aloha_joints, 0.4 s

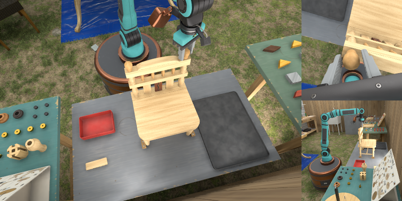R joints 51 5 84 0 90 167, 475 -501 431, 0 0 -100, -61 -79 -1, 40. Base. Camera 460 -1000 970, -13 45 -88, 98 18 -6
[0.882, 0.092, 1.472, 0.007, 1.576, 2.919, 0.36, 0.000, 0.000, 0.000]

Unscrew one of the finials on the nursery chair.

[0.881, 0.093, 1.471, 0.006, 1.578, 2.858, 0.00, 0.000, 0.000, 0.000]
